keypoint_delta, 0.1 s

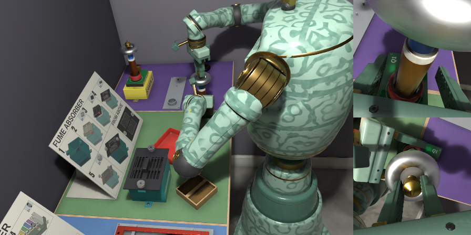R 3 708 1126, 0 100 0, -40 0 92, 24. L 5 838 1129, 17 47 87, 98 1 -19, 71. Base. Camera 1750, -8 64 77, 99 13 0

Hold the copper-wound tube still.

R500502500490499523510499479 L500499500460501508539501493
